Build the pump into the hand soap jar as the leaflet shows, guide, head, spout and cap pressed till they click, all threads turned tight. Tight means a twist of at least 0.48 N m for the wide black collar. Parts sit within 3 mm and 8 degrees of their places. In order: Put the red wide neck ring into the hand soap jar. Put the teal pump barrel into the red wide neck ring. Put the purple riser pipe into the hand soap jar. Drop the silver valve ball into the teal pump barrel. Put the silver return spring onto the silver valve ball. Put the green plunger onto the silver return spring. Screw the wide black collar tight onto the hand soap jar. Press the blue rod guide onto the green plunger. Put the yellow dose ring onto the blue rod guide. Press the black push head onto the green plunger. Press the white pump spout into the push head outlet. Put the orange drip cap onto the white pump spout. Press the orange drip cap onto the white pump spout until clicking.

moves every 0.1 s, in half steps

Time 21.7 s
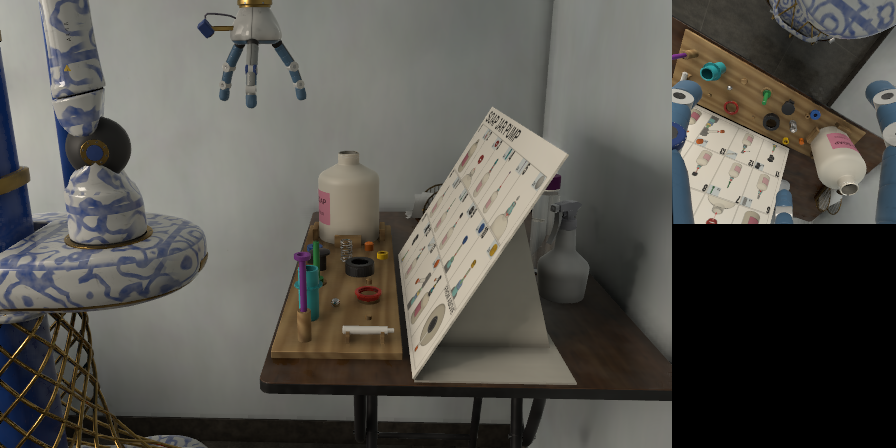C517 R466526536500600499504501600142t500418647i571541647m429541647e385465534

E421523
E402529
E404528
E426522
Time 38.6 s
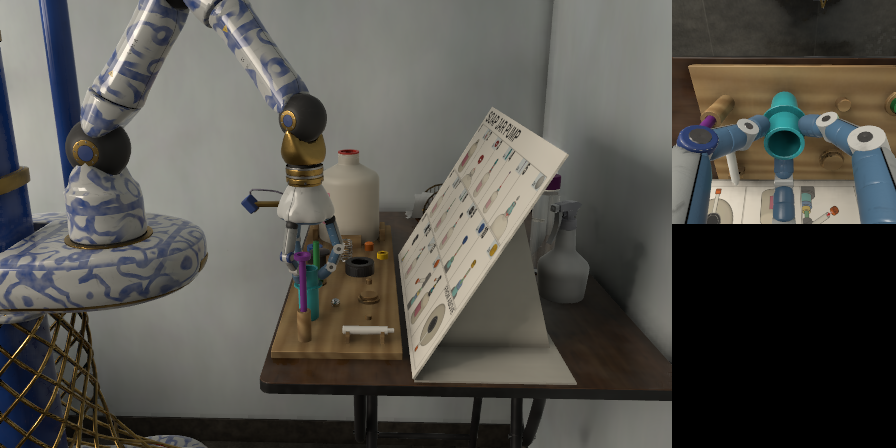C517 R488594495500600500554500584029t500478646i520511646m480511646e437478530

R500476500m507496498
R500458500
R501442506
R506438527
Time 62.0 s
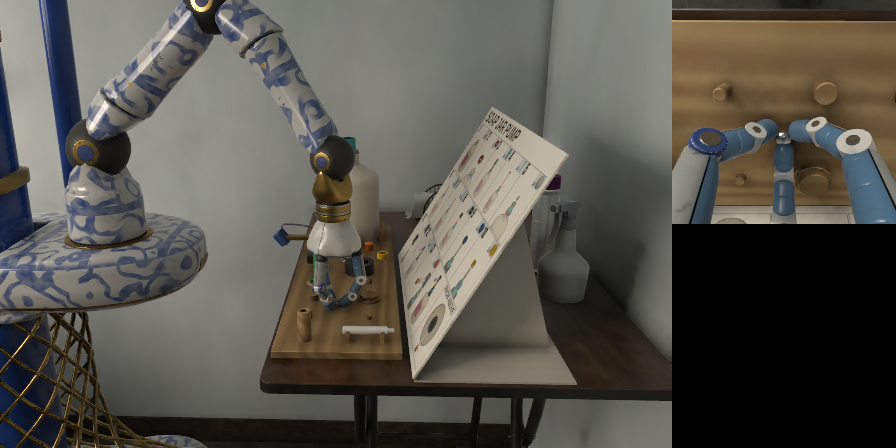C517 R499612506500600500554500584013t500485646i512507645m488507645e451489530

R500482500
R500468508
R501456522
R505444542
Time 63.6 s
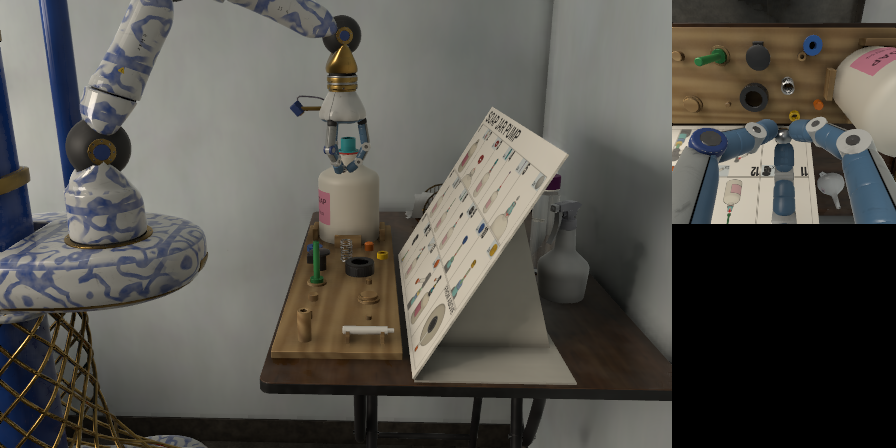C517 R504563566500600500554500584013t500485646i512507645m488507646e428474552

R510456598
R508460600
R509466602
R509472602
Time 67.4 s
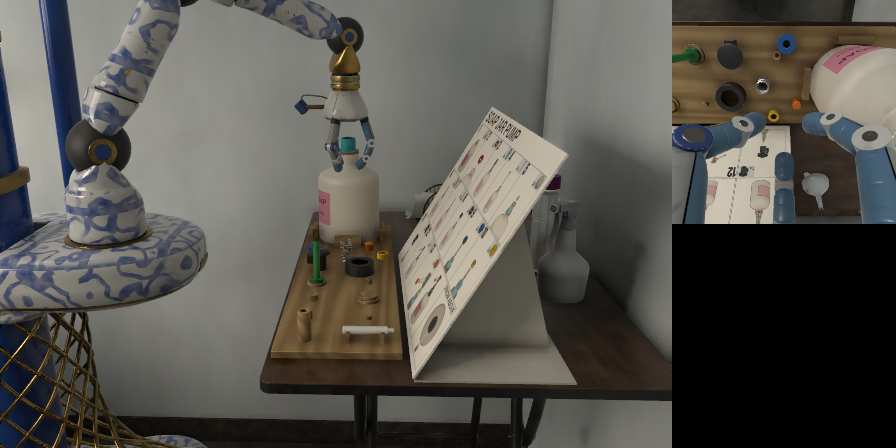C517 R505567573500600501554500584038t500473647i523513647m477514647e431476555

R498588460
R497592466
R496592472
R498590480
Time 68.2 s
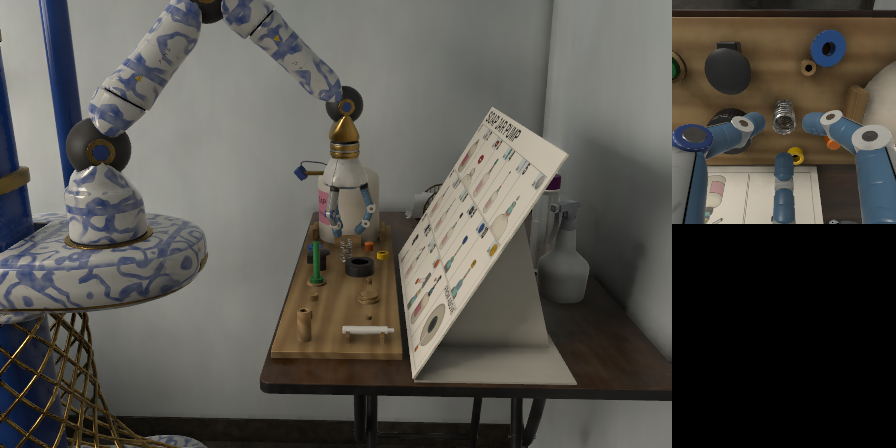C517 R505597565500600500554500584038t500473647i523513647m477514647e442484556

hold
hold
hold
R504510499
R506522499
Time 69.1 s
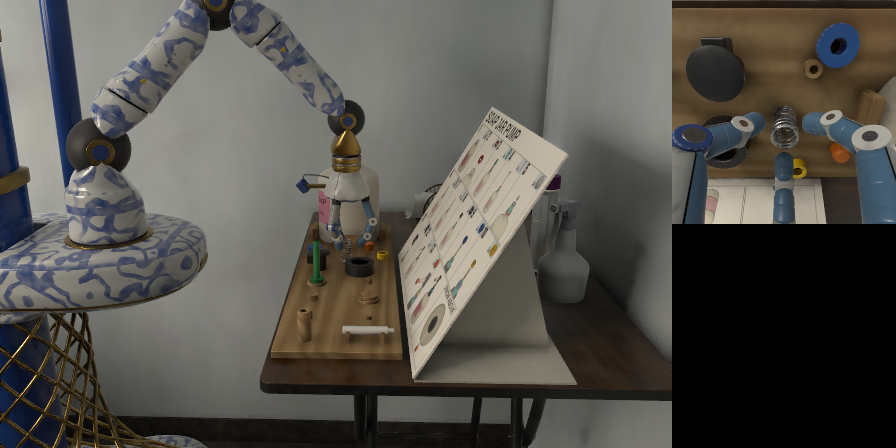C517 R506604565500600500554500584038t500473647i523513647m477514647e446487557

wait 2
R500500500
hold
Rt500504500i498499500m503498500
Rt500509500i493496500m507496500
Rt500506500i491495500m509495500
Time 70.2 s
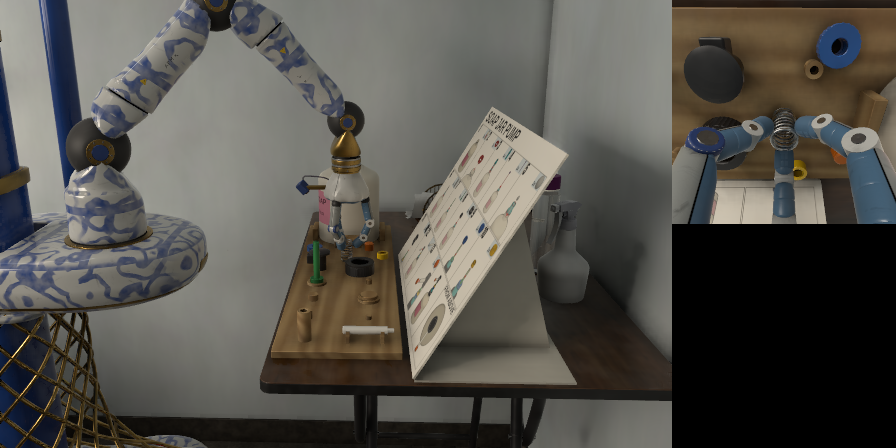C517 R506604565500600500554500584022t500481647i517510647m484510647e446487557

Rt500506498i493496497m507496497
R500498500m506496497
R500494500
R500488500
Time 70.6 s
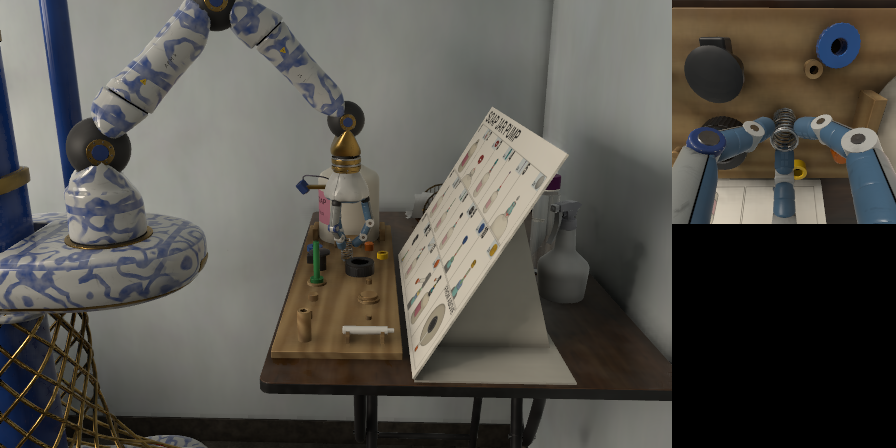C517 R506604565500600500554500584020t500482647i516509646m484509646e446487557

R500478500
R500468500
R499452504
R500438508
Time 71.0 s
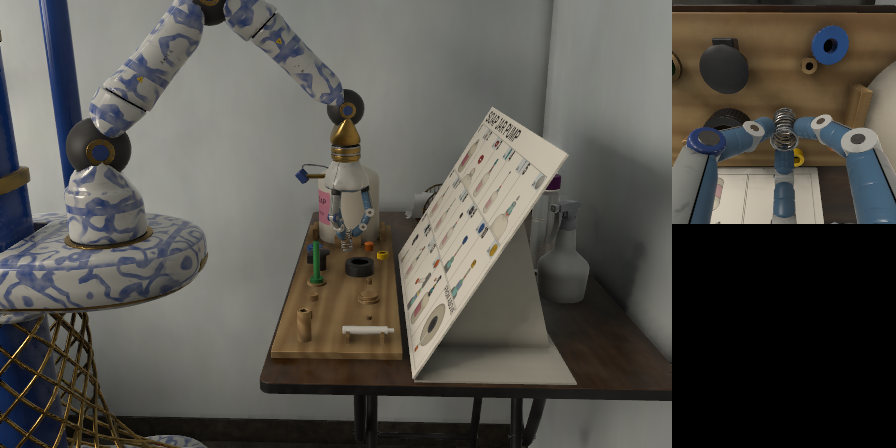C517 R506597566500600501554500584020t500482647i516509646m484509646e442484556

R501420516
R503406524
R503400532
R502402538
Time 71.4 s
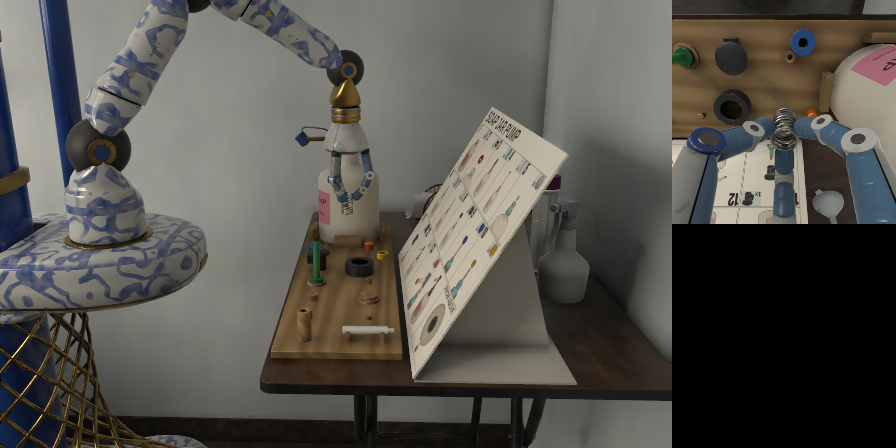C517 R506577570500600500554500584020t500482647i516509646m485509646e435479555

R503404542
R503406546e482494514
R503408553
R504414558
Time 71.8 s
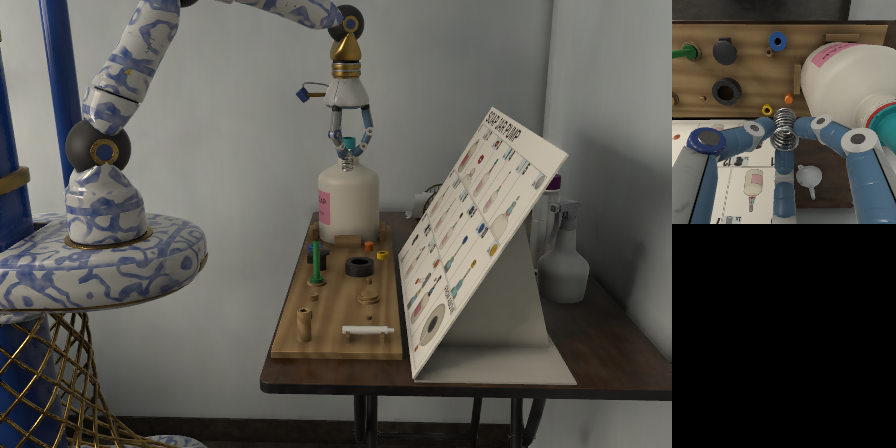C517 R506556580500600500554500584020t500482647i516509646m485509646e430477557

R506420566
R505430574
R505454583
R503478583i494497498m506497498
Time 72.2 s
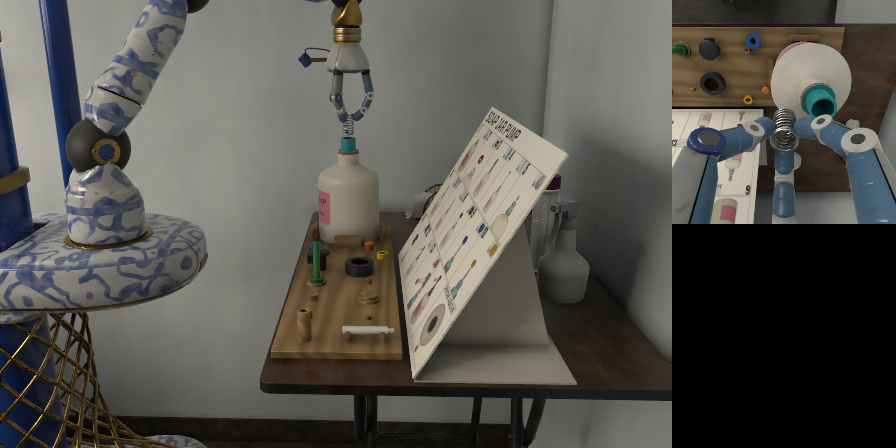C517 R507542596500600500555500584020t500482647i516509646m485509646e433480563

R503502563
R501518535
R501514514
hold
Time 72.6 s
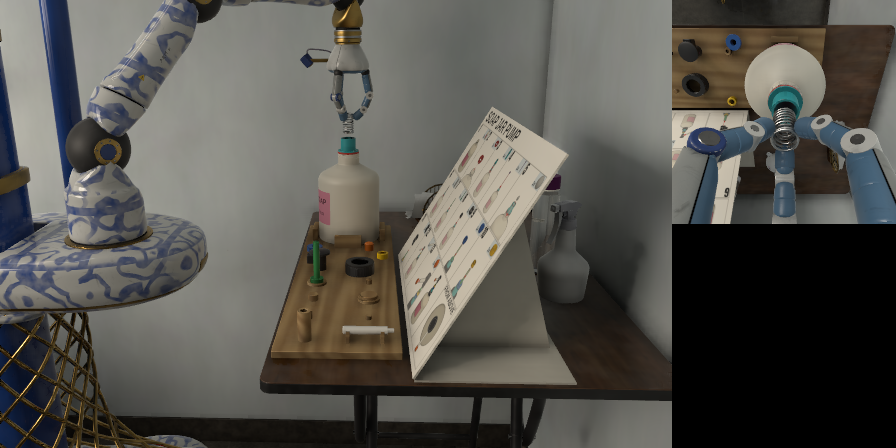C517 R508543605500600500555500584021t500482647i516510647m485510647e436484567

hold
hold
hold
R500502498
R500506498
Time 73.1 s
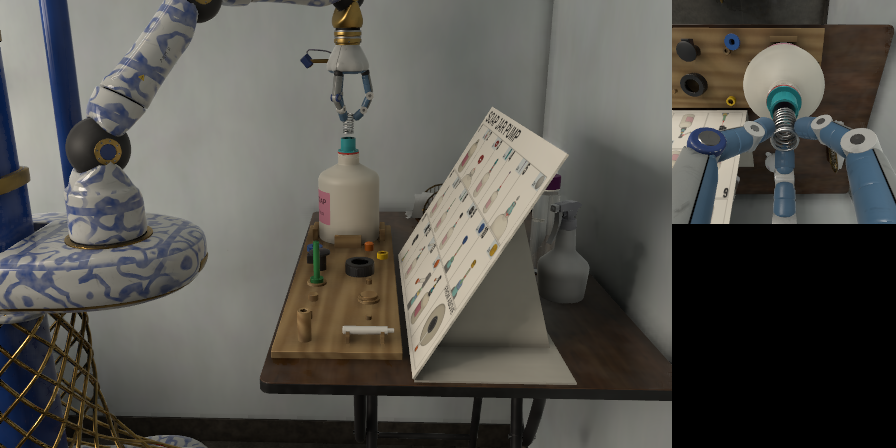C517 R508544605500600500554500584021t500482647i516510647m485510647e436483567

R500506498
R500508500
R500508500
R500510500
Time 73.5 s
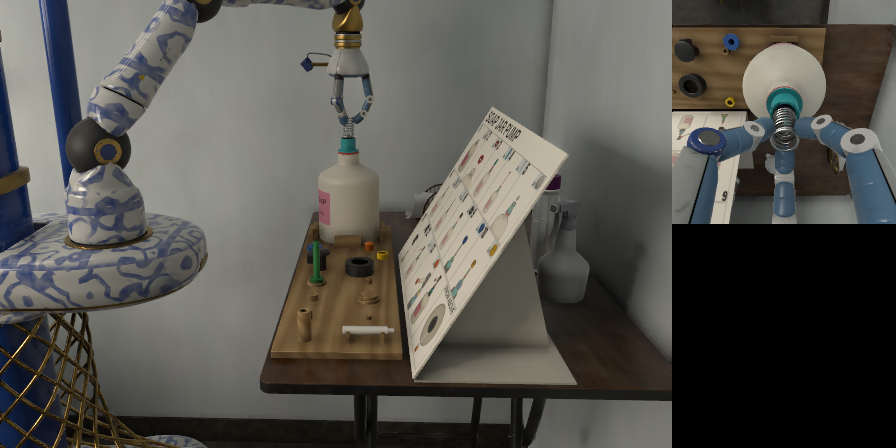C517 R508545605500600500554500584021t500482647i516510647m485510647e436483567

R500510500
R500510500
R498510500
R498510500
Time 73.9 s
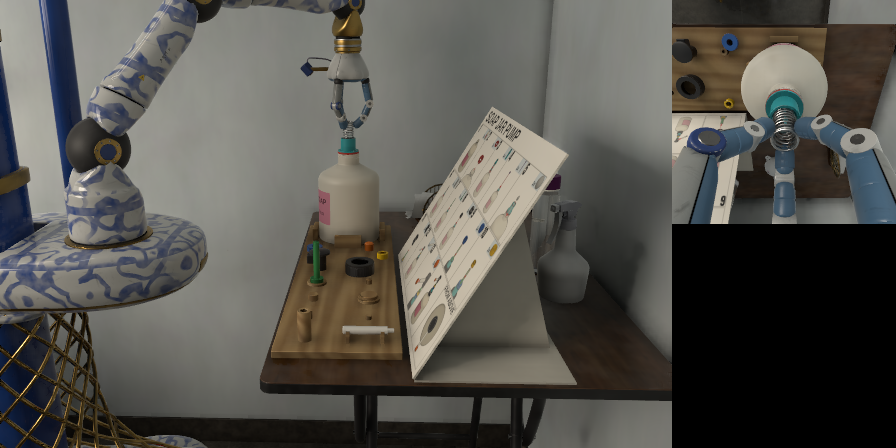C517 R507548605500600500554500584021t500482647i516510647m485510647e435483567

R500510500
R500510500
R500510498
R500510498
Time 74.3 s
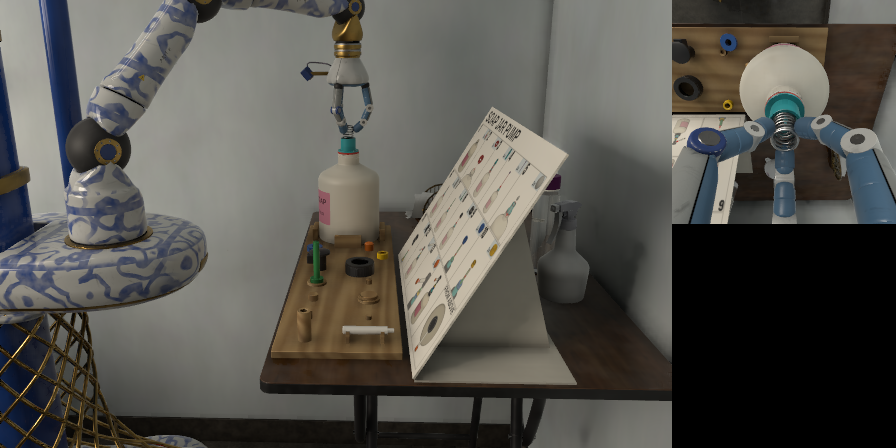C517 R507550605500600500554500584021t500482647i516510647m485510647e435483567

R500510500
R500510500
R500510500
R500508500
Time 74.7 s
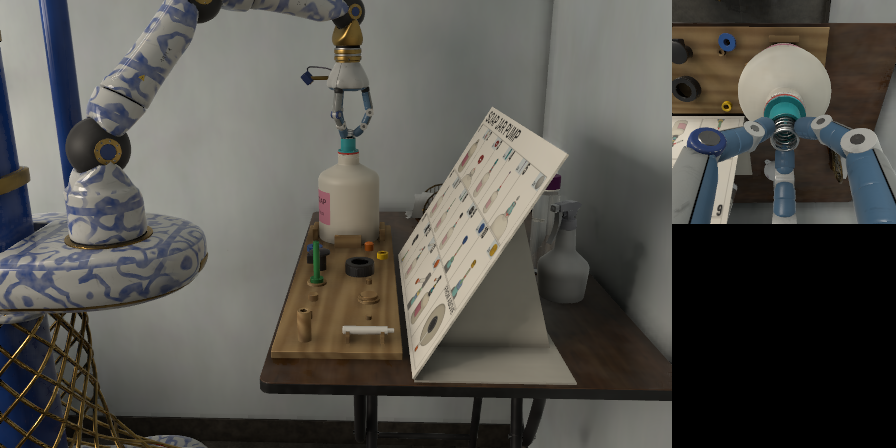C517 R508553605500600500554500584021t500482647i516510647m485510647e436484568

R500504500
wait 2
Rt500504498i495498498m505498498
Rt500501499i498499499m502499499
Rt500499500i501500500m499500500
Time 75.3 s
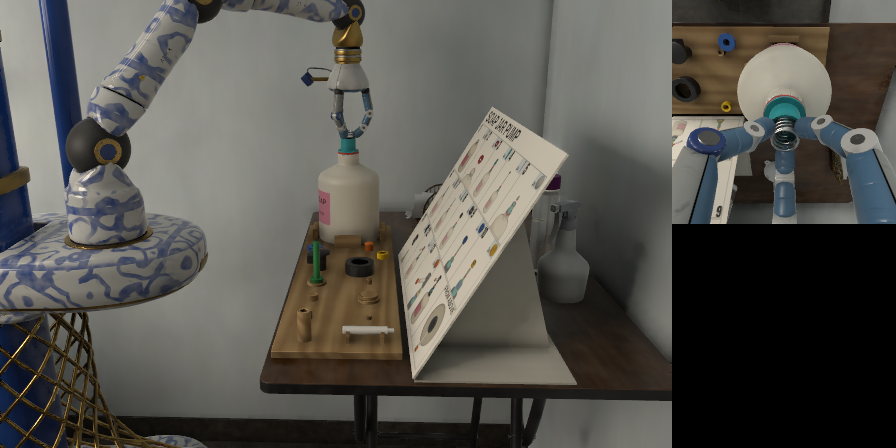C517 R508553605500600500554500584021t500482647i516510647m484510647e436484568

Rt500499500i501501500m499500500
Rt500498500i502501500m498501500
Rt500497500i502501500m498501500
Rt500495500i504502500m496502500
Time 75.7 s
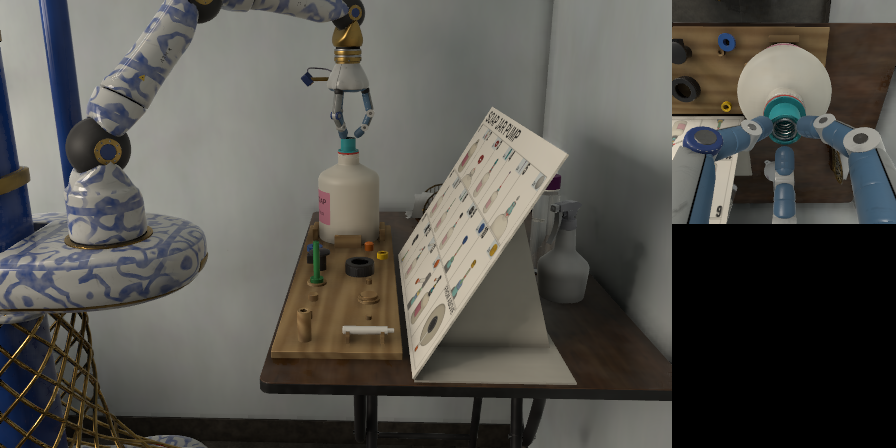C517 R508553605500600500554500584026t500480647i518511647m482511647e436484568

Ri503501500
hold
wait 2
Rm500499499
R500496500
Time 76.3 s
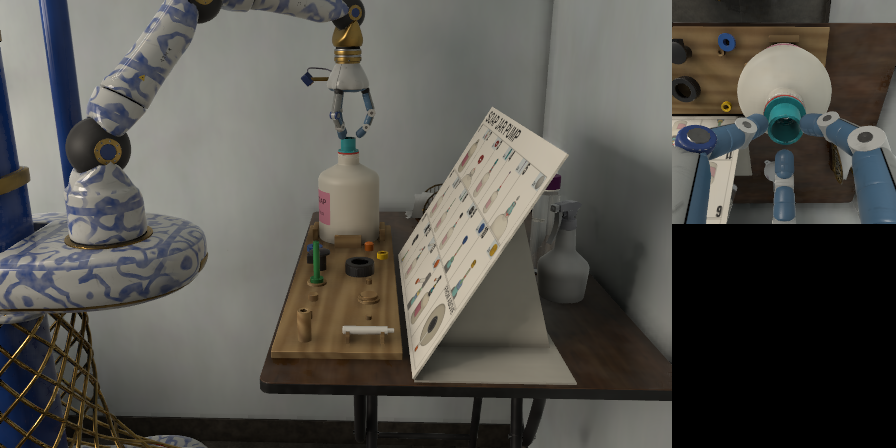C517 R508553605500600500554500584033t500476647i521512647m479512647e436484568

R500488500t500501500
R499480496
R495474485
R492470469
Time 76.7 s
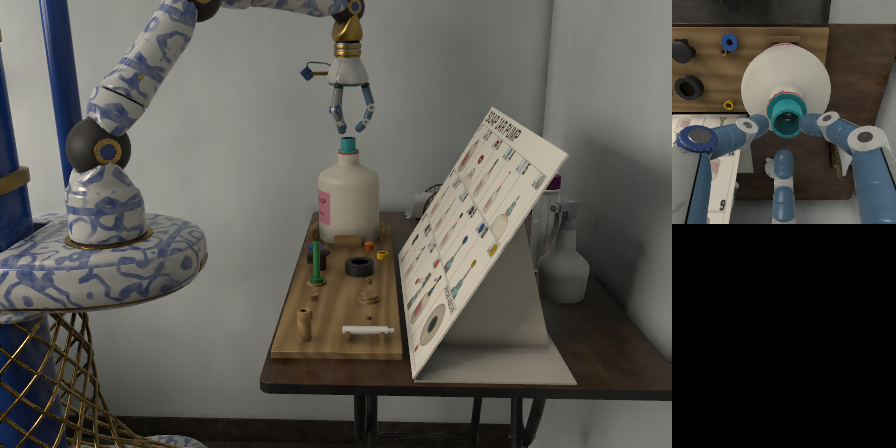C517 R507550604500600500554500584032t500477647i521512647m479512646e435483566

R486484442
R481502416
R477520407
R476534405
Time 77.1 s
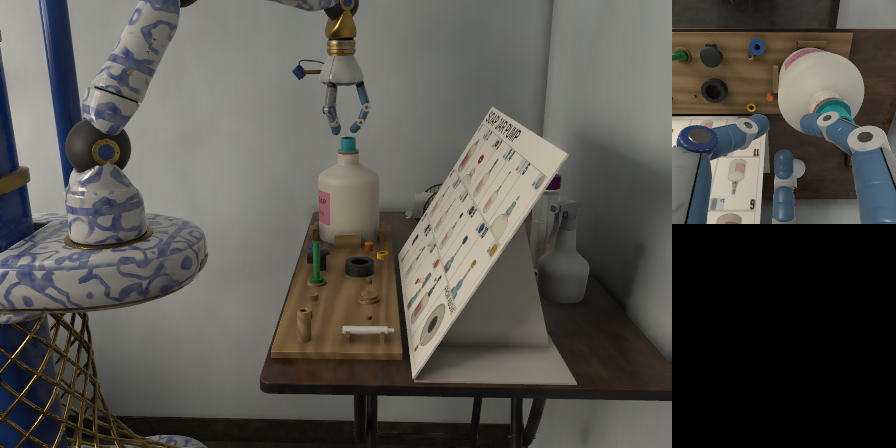C517 R503549588500600501554499584032t500477647i521512647m479512646e428476558

R477542407
R477546409
R478550413
R478554415
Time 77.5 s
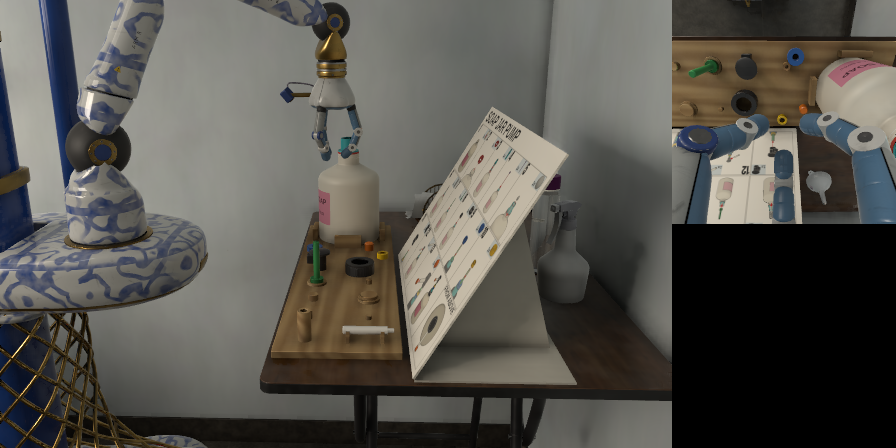C517 R498560568500600501554499584032t500477647i521512647m479512646e423472550

R478556415
R478558415
R481560416e504500491
R481562420
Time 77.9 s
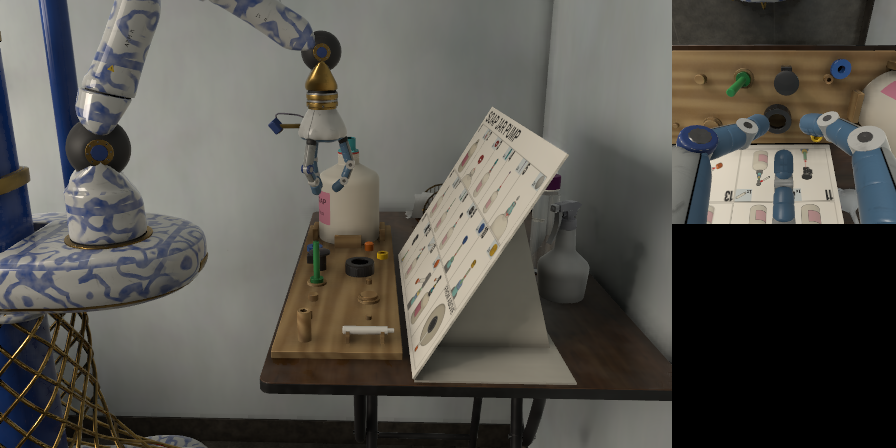C517 R494573549500600501554499584032t500477647i521512647m479512646e423471546

R481562426
R482558430
R488546449
R492530473
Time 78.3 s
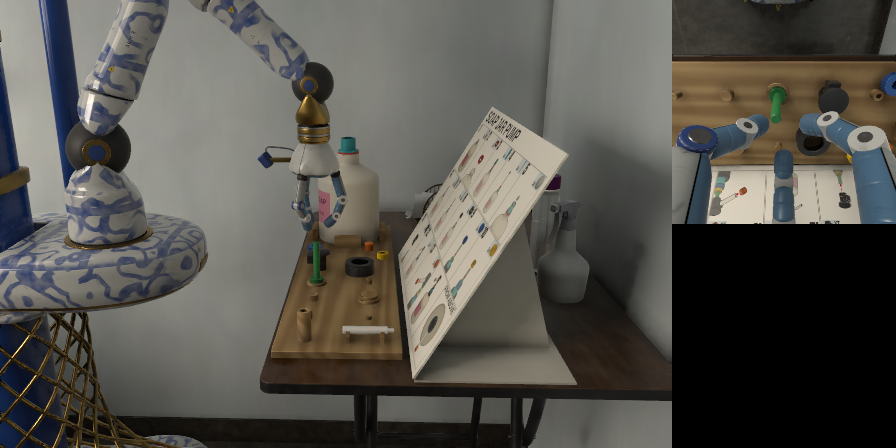C517 R490584536500600501554499584032t500477647i521512647m479512646e427473543

R496514489
hold
hold
hold
hold
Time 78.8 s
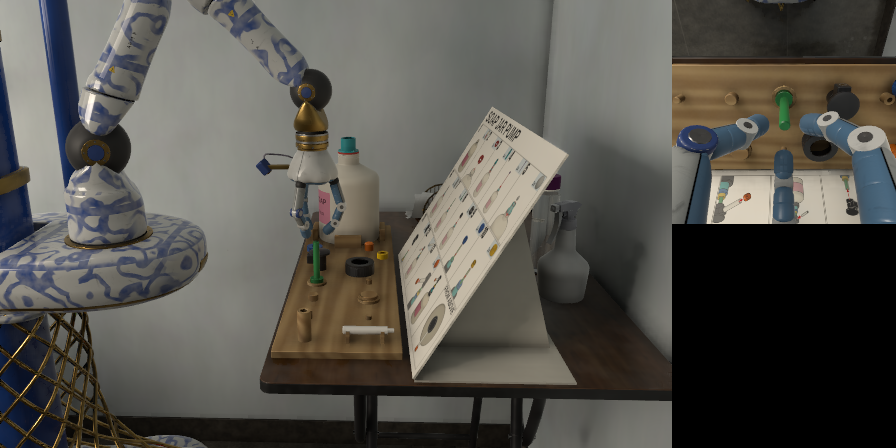C517 R490587534500600501554500584032t500477647i521512647m479512646e428473543

R502514500i499499499m501500500
R504528501
R504534501
R500532500
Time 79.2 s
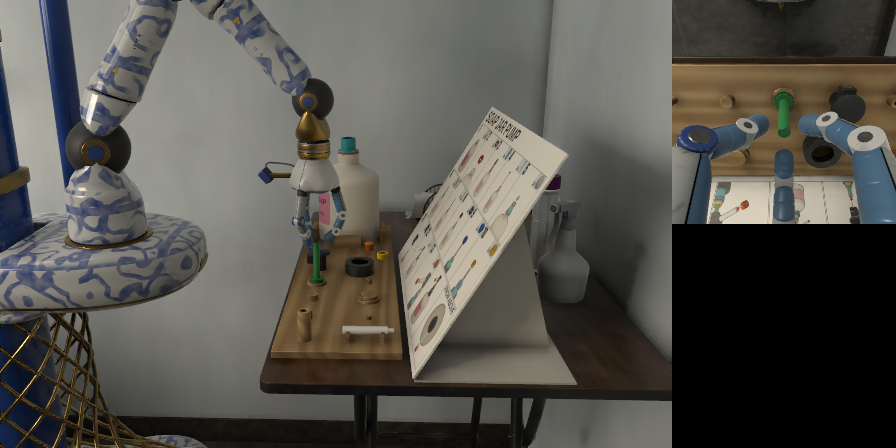C517 R490592534499600500554500584030t500477647i520511646m480512646e431475544

R500524498
R500514500
hold
hold
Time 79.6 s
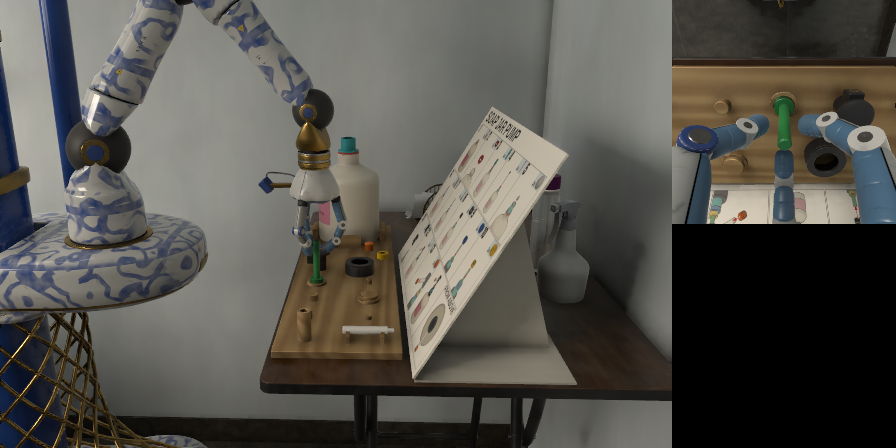C517 R490596534500600501554500584030t500477647i520511646m480512646e434476544

hold
Rt500506499i496498500m503498500
hold
Rt500505500m503498501
Rt500504500i496498500m504498500
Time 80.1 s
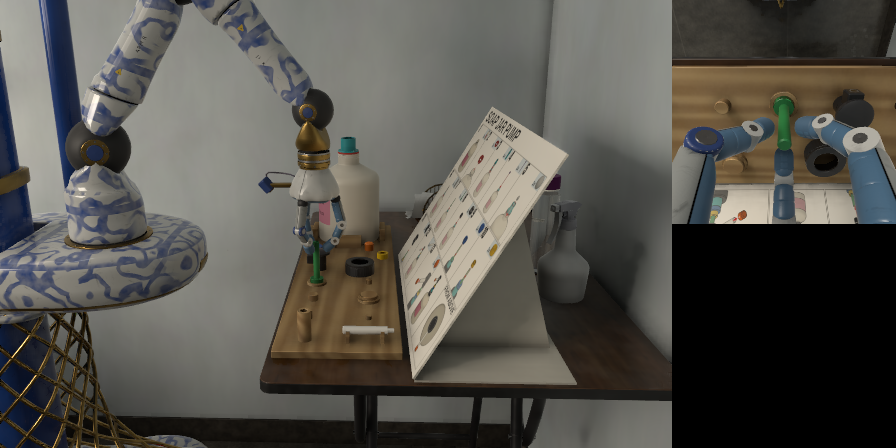C517 R490596534500600501554500584022t500482646i517510646m483510646e434476544

Rt500504500i496498500m504498500
Rt500505500i496498500m505497500
Rt500504500i496498500m504497500
Rt500504500i496498500m504497500
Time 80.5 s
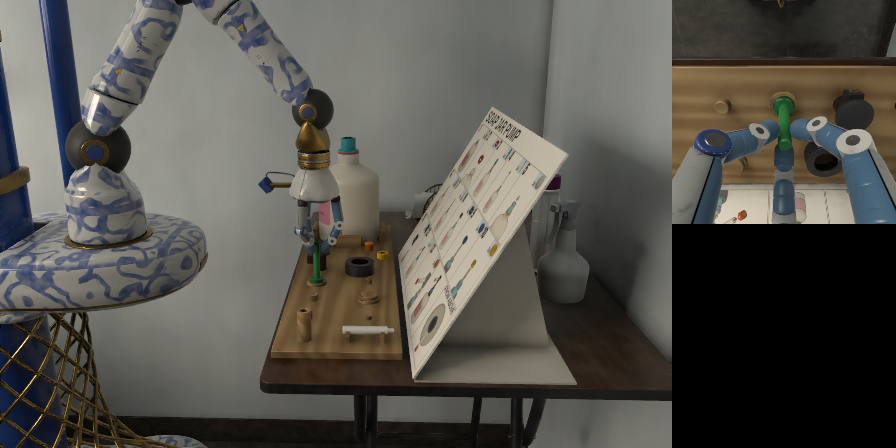C517 R490596534500600501554500584011t500488646i512507646m488507647e434476544

Ri496498500m504498500
Rt500502499i497498498m504498498
Rt500505497i494496496m508496495
Rm507496495
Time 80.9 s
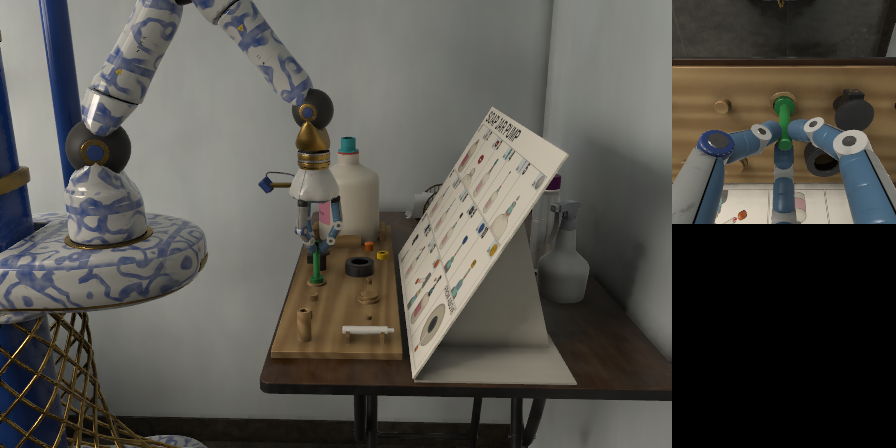C517 R490596534500600501554500584008t500489646i511506646m490506646e434476544

hold
Rm506497497
R500496500
R500490500
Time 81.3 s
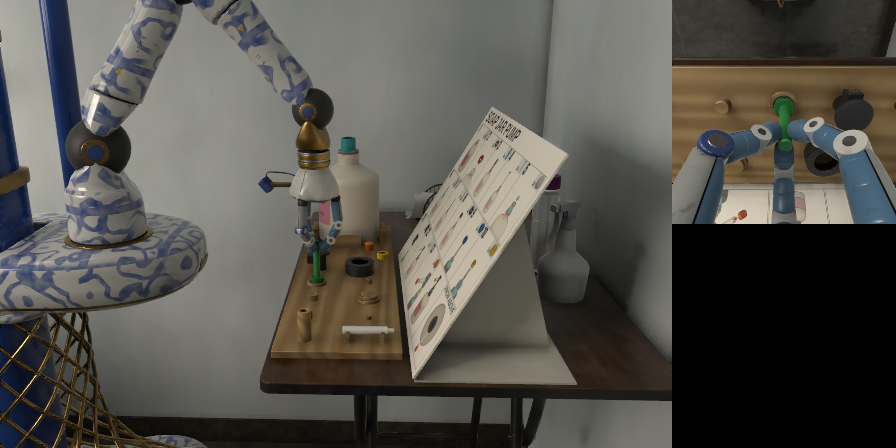C517 R490595534500600501554500584008t500489646i511506646m489506646e433476544

R500480500
R500468500
R502456510
R508444527
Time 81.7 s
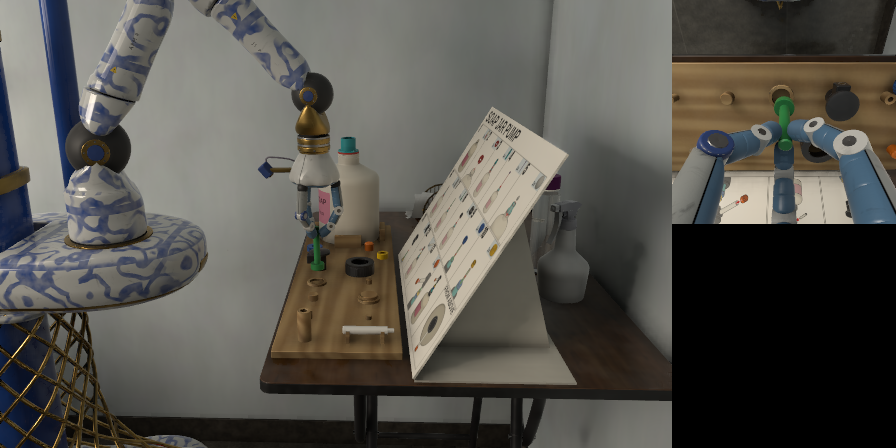C517 R491587535500600500554500584008t500489646i511506646m489506646e429474543

R512434547
R515424562
R517418570
R520420576
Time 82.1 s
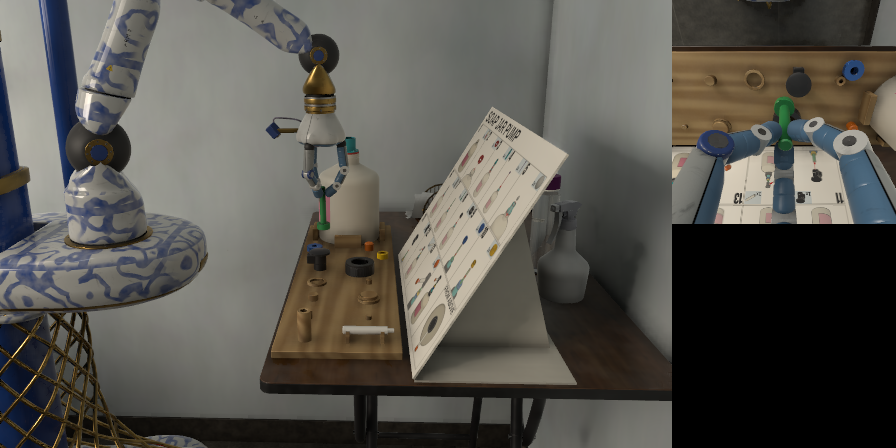C517 R494570549500600500554500584008t500489646i511506646m489506646e422471545

R520422578
R519424580
R519426580
R521428581i494498497m505496497
